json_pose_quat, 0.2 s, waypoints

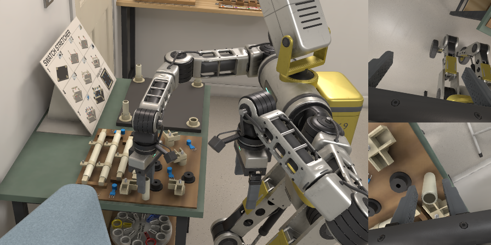R 454 77 58, -1 0 -100, 50 87 0, 40. L 239 295 223, 0 0 -100, 0 -100 0, 110. Base. Camera 508 1121 920, -12 -84 -53, -99 11 5
{"right": {"position": [0.454, 0.077, 0.058], "rotation": [0.004, -0.257, -0.966, 0.000], "gripper": 0.040}, "left": {"position": [0.239, 0.295, 0.223], "rotation": [0.000, 1.000, 0.001, 0.000], "gripper": 0.110}, "base": [0.000, 0.000, 0.000]}

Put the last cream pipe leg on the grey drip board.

{"right": {"position": [0.454, 0.077, 0.059], "gripper": 0.000}}
